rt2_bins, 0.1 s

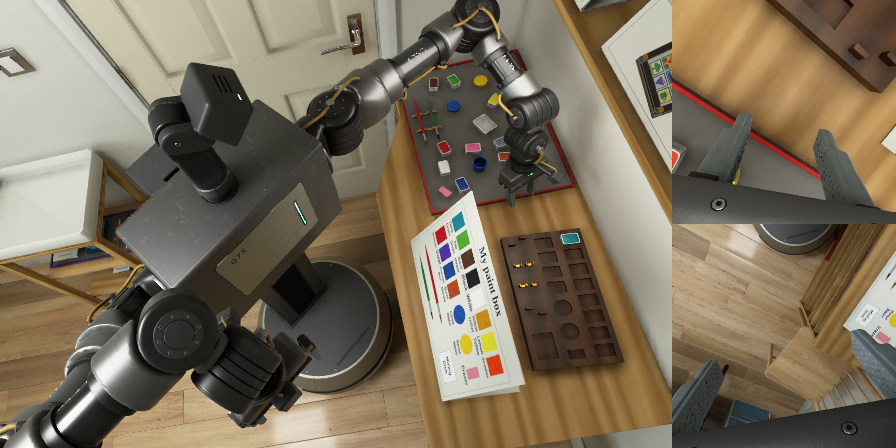R 355 -154 491, 0 0 -100, 0 100 0, 110. L 391 552 76, 22 -7 -97, -30 -95 0, 54. Base. Camera 533 -78 1178, -39 21 -90, 73 67 -16

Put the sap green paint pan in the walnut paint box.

0 128 128 128 128 128 128 0 110 132 128 129 131 143 130 128 128 128
